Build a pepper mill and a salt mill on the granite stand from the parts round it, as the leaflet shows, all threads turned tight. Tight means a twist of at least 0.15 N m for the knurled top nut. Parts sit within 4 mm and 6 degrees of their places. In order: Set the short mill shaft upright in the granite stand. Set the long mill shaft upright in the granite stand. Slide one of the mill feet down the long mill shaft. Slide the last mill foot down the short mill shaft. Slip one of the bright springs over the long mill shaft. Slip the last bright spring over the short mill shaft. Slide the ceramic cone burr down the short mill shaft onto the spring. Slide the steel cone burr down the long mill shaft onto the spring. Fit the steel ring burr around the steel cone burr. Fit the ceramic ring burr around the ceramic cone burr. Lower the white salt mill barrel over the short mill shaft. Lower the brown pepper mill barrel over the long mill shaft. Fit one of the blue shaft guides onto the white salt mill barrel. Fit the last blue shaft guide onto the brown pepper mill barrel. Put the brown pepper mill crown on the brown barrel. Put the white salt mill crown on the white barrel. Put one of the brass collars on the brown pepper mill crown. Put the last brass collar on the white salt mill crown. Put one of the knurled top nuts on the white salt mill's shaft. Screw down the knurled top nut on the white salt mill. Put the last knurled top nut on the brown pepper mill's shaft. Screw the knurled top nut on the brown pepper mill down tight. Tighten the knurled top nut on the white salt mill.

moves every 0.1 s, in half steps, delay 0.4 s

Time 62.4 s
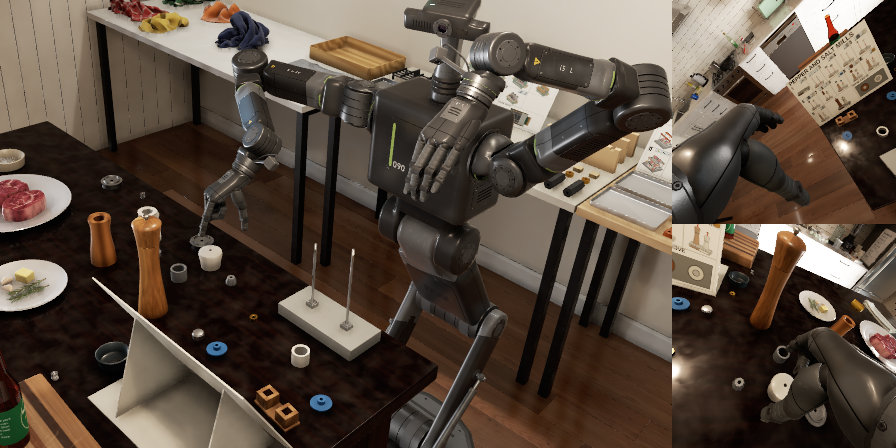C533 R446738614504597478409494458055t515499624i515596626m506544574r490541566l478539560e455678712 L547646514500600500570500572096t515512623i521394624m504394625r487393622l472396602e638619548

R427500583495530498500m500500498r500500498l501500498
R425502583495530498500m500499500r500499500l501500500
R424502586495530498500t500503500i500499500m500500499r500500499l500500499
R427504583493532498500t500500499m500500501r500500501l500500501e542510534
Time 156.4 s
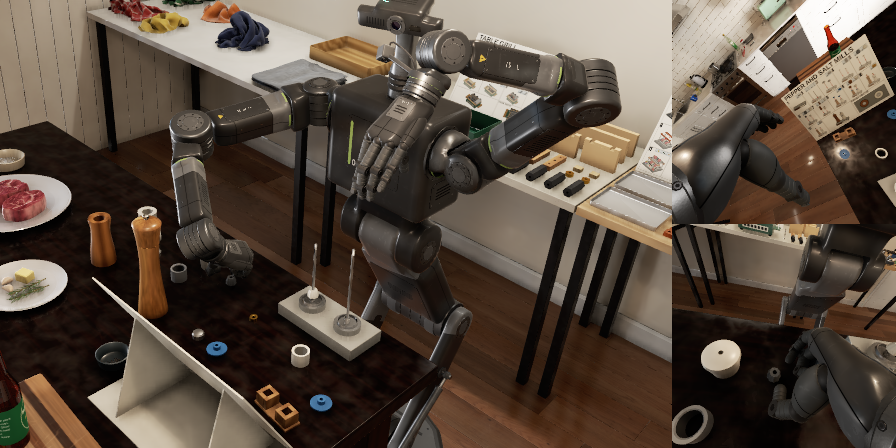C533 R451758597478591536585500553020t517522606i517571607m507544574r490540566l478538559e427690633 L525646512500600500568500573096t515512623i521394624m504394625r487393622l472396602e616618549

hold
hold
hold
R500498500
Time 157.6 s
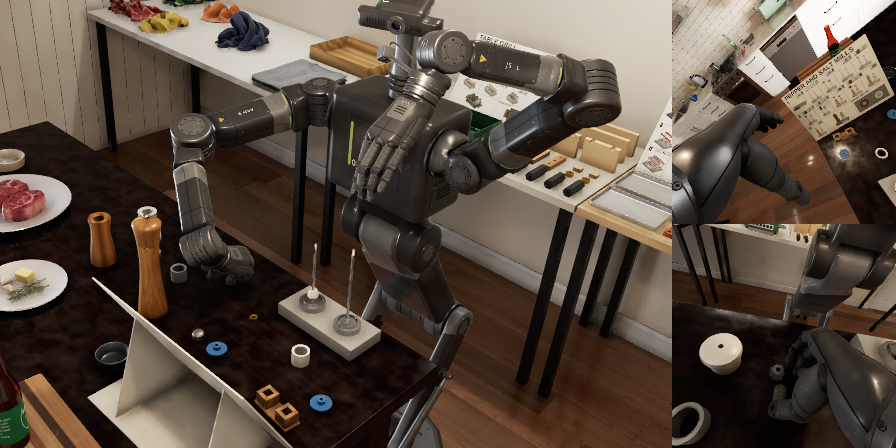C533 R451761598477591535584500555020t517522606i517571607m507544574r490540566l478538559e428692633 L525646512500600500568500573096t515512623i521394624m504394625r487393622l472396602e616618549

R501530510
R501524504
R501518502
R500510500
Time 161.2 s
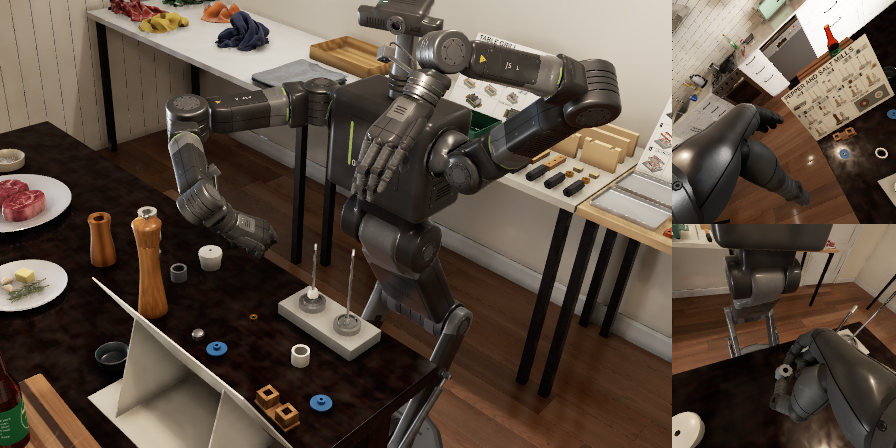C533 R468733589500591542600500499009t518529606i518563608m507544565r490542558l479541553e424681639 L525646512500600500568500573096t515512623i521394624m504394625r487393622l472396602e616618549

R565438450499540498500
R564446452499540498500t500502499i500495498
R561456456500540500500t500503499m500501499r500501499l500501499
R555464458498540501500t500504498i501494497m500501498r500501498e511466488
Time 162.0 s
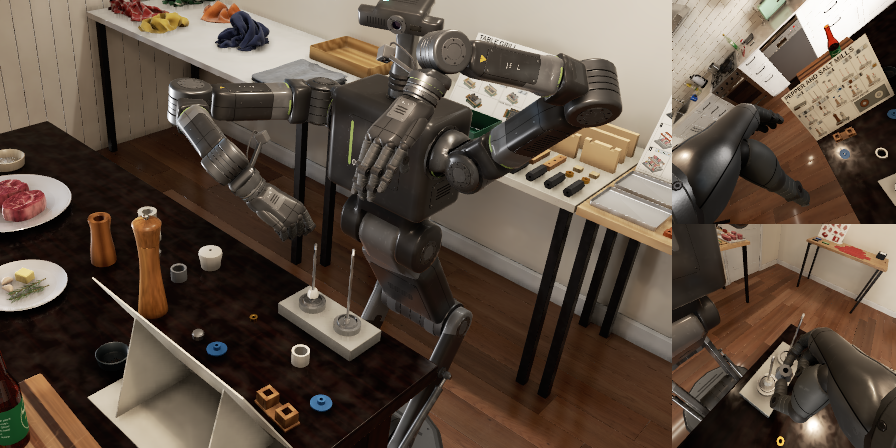C533 R492710570522591536584500446009t518530606i518563608m507545564r490543558l478542552e427668633 L525646512500600500568500573096t515512623i521394624m504394625r487393622l472396602e616618549

R567496449498536501500e534460463
R556498459498532501500e530464471
R534504476497520499500e521474482
R518510490497508499500e512490487
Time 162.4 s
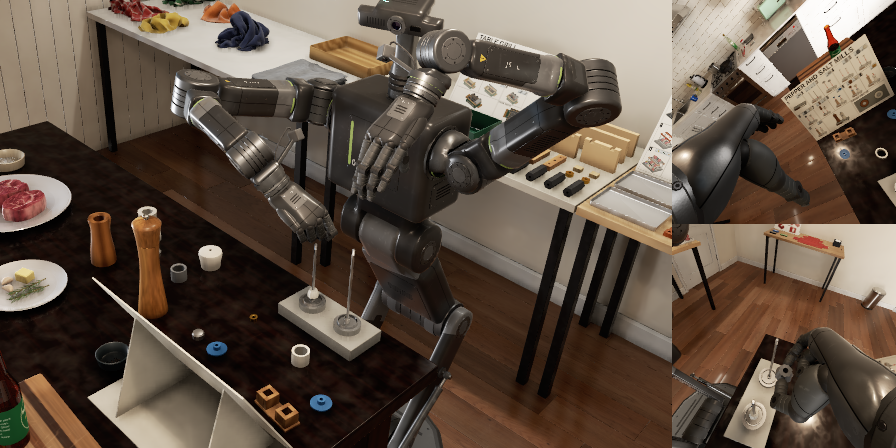C533 R506707558531591529567500426009t518530607i518563608m507545563r490543556l478542551e432661627 L525646512500600500568500573096t515512623i521394624m504394625r487393622l472396602e616618549

R504508499t500504498i501493497e504500494
Rt500501499i501495498e501502497
Ri501496498m500500501r500500501
Rm500500502l501500501
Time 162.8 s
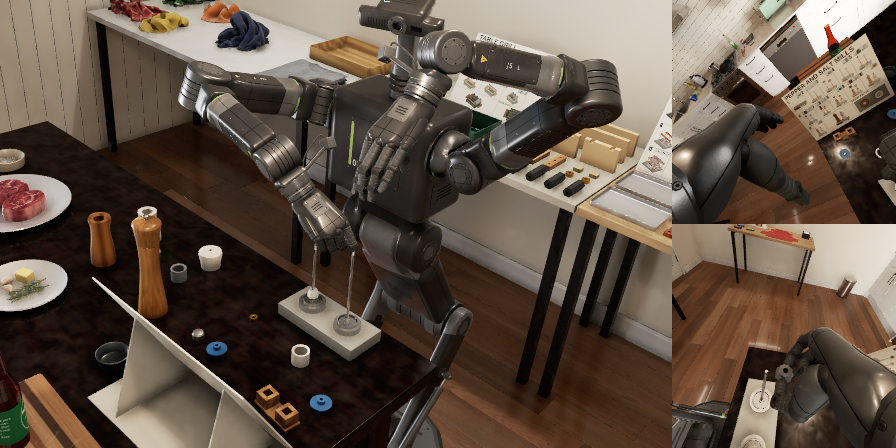C533 R515708552535591524556500417009t518530607i518563608m507545563r490543556l478542551e436656623 L526646512500600500568500573096t515512623i521394624m504394625r487393622l472396602e616618549

Rr500499502l501499502
R504498505m500499502
R509498507
R518500515
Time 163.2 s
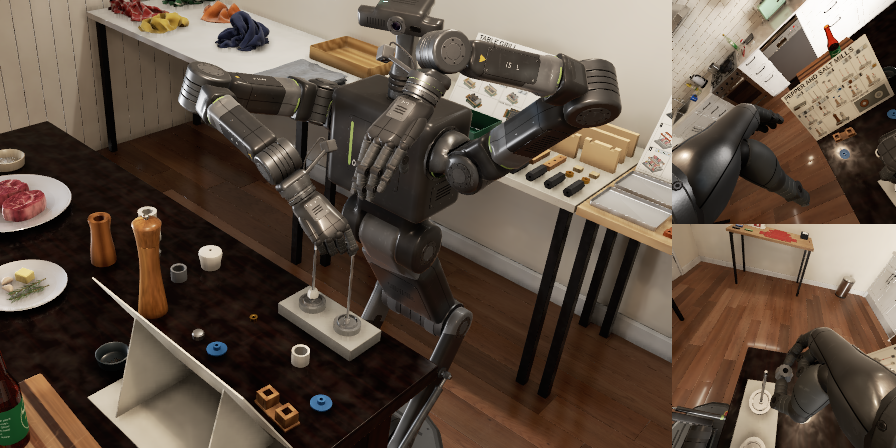C533 R515708552536591523555499417009t518530607i518563608m507545563r490543557l478542551e437656622 L525646512500600500568500573096t515512623i521394624m504394625r487393622l472396602e616618549

R526500521
R526506521
R515512514
R505516507
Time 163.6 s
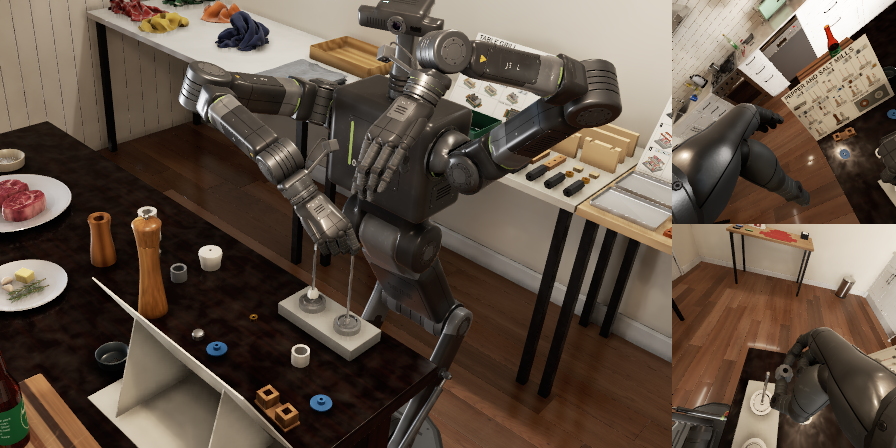C533 R517708553535591523555499417009t518530607i518563608m507544566r490542559l479541553e437655622 L525646512500600500568500573096t515512623i521394624m504394625r487393622l472396602e616618549

R501514504
R499510503
R499504503
hold
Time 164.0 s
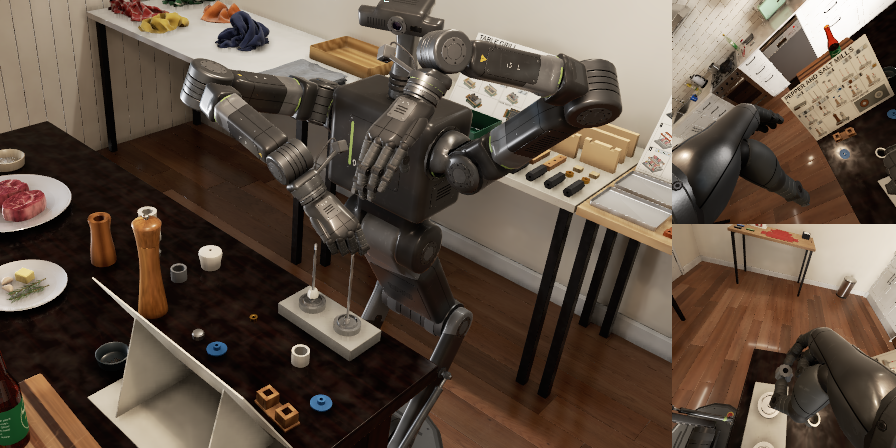C533 R520710555535591523555499417009t518529607i518563608m507544566r490542559l479541553e438654621 L526646512500600500568500573096t515512623i521394624m504394625r487393622l472396602e616618549

hold
R501506502
R501516502
R499536503
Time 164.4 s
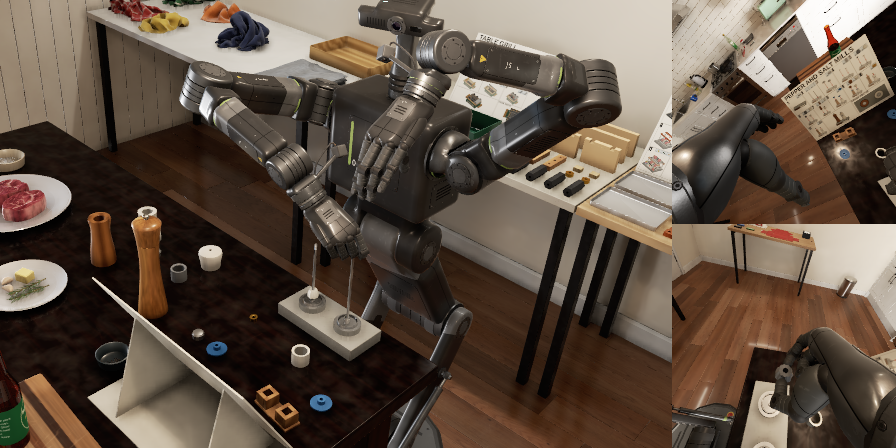C533 R520712555535591523555499417009t518529607i518563608m507544566r490542559l479541553e438655621 L525646512500600500568500573096t515512623i521394624m504394625r487393622l472396602e616618549

R499552503e502518489
R499572503
R499582503
R499588503500502500500
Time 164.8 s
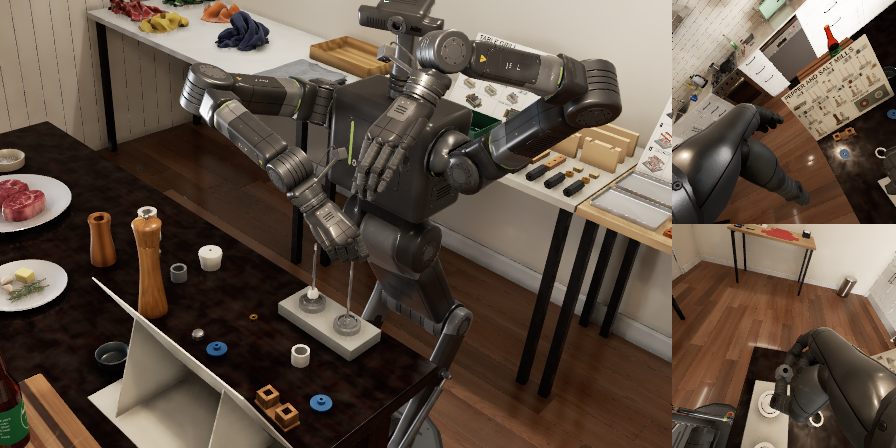C533 R520716555535591523555499417009t518529607i518563608m507544566r490542559l479541553e438657620 L526646512500600500568500573096t515512623i521394624m504394625r487393622l472396602e616618549

R499588503
R499586503e509542482
R499582503
R499568503
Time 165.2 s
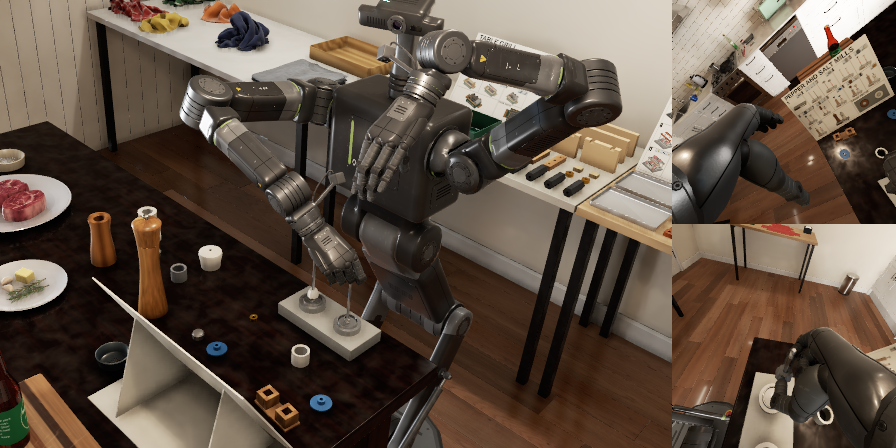C533 R520730555536591523555500417009t518529607i518563608m507544566r490542559l479541553e438663618 L526646512500600500568500573096t515512623i521394624m504394625r487393622l472396602e616618549

R499554504
R499536503
R499522503
R498508501
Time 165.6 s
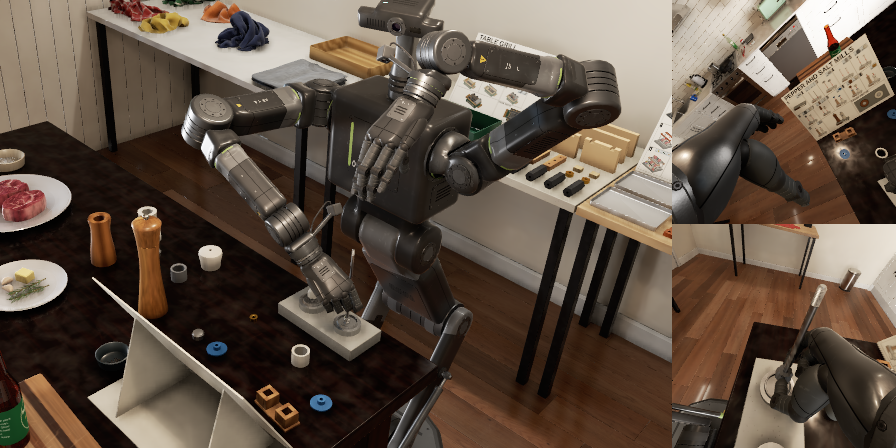C533 R520749555536590523555500416009t518529607i518563608m507544566r490542559l479541553e439675614 L526646512500600500568500573096t515512623i521394624m504394625r487393622l472396602e616619549

hold
hold
R501500502i500497499
Rt500500499i500499500
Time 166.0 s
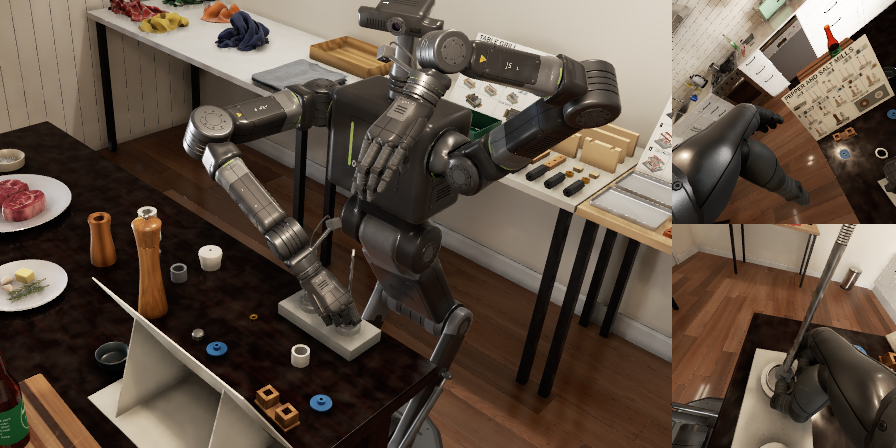C533 R520755555536591523555500416009t518529606i518563608m507544566r490542559l479541553e439679614 L525646512500600500568500573096t515512623i521394624m504394625r487393622l472396602e616619549

Rt500499500i500501500
Rt500498500i500501500
Ri500502500
Rt500497500i500503500
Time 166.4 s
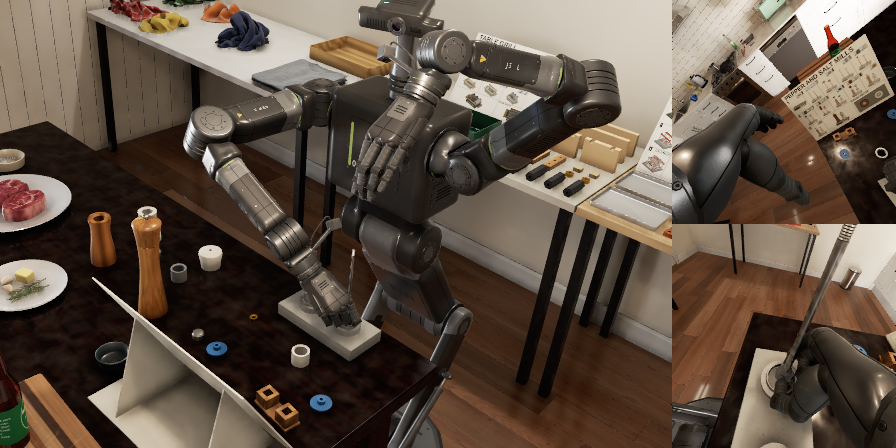C533 R520755555536591523555500416009t518529606i518563608m507544566r490542559l479541553e439679614 L526646512500600500568500573096t515512623i521394624m504394625r487393622l472396602e616619549

Rt499494500i499506499m500500501r500500501l500500501
Rt499495500i499506499m500500505r500500503
Rt499498500m500500506r500500504l500500502
Ri500501500m500500506
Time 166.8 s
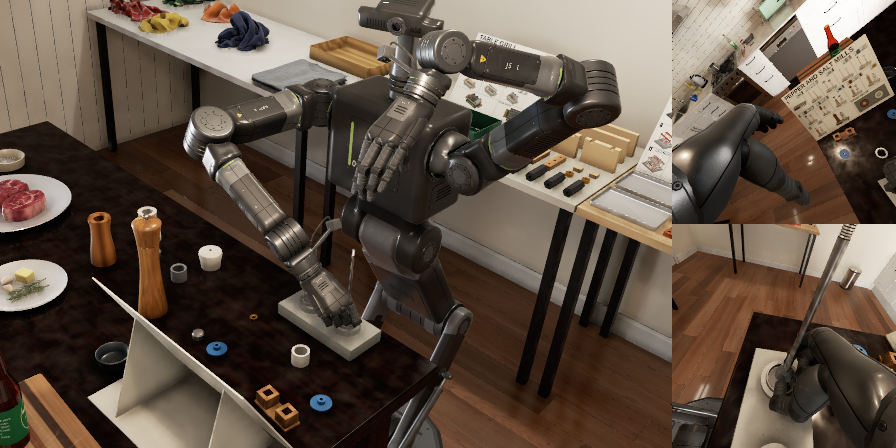C533 R520755555536591523555500416013t518527606i518565608m507544566r490542559l479541553e439679614 L526646512500600500568500573096t515512623i521394624m504394625r487393622l472396602e616619549

R499496503r500500502l500500502
R496490501r500500502
R494482500m499500501r500500502l500500502
R493470498
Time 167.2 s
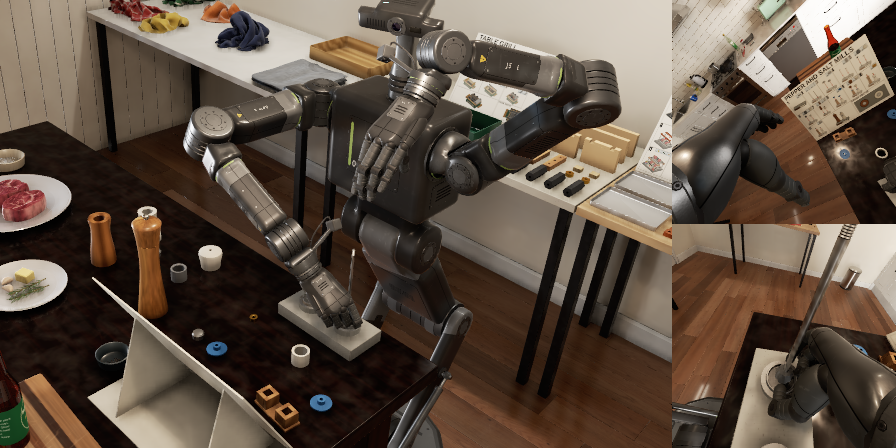C533 R520755555536591523555500416020t517523606i517571607m507544572r490542562l478541555e439679614 L526646512500600500568500573096t515512623i521394624m504394625r487393622l472396602e616619549

R490462497r500499501l500500502
R490464497r500499501
R492472496
Rr500499501l501499501
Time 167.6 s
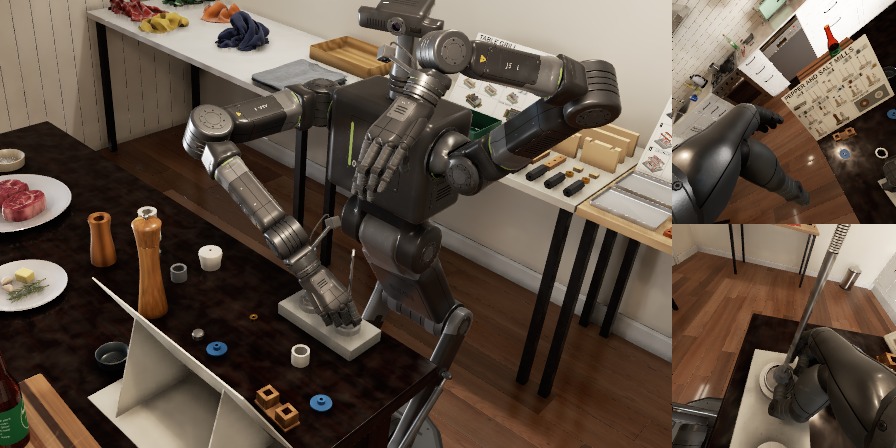C533 R519752554536591523555499416019t517523606i517571607m506544574r490542564l478540557e439677615 L526646512500600500568500573096t515512623i521394624m504394625r487393622l472396602e616619549

R498494501
hold
hold
Rt500499501i499501502
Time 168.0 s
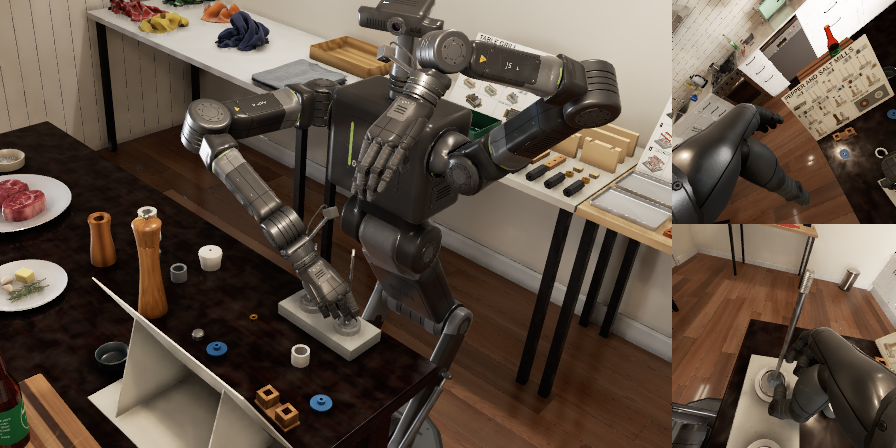C533 R518747553536591523555500416019t517523606i517571607m506544574r490540566l478540559e438675616 L526646512500600500568500573096t515512623i521394624m504394625r487393622l472396602e616619549

Rt501495509i498508511
Rt502483517i498521517
Rt499473515i499527513
Rt500472507i501521505
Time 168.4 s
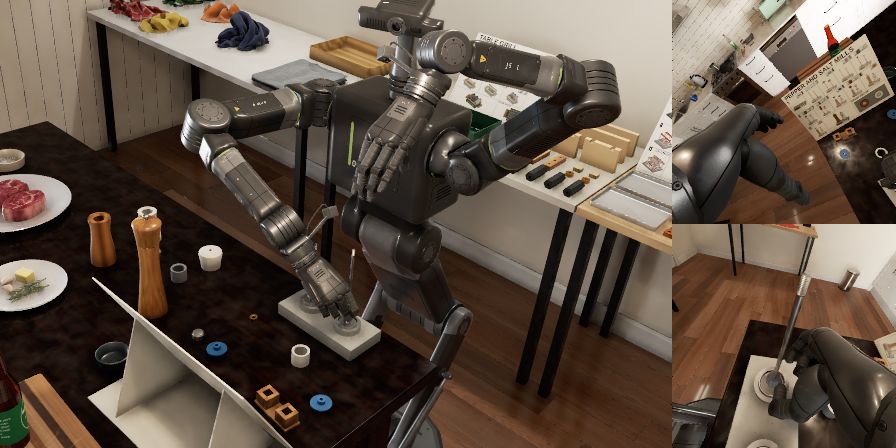C533 R518747553536591523555500416020t517523606i517571608m506544574r490540566l479539559e438675616 L526646512500600500568500573096t515512623i521394624m504394625r487393622l472396602e616619549

Rt498482500i501510499
Rt498492499i500505499
hold
hold
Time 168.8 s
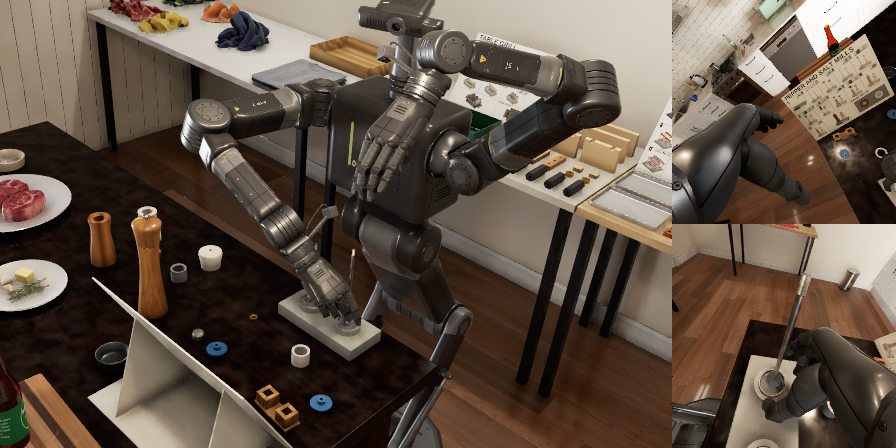C533 R518747553536591523555500416061t517496624i515600625m506544574r490540566l479539559e438675616 L526646512500600500568500573096t515512623i521394624m504394625r487393622l472396602e616619549

R494490502t499504501i500491501
R488480502t500509502i500485502e498482505
R477462502500502500500t500514501i500485501e490478514
R469446502t500512500i500488500e484476522
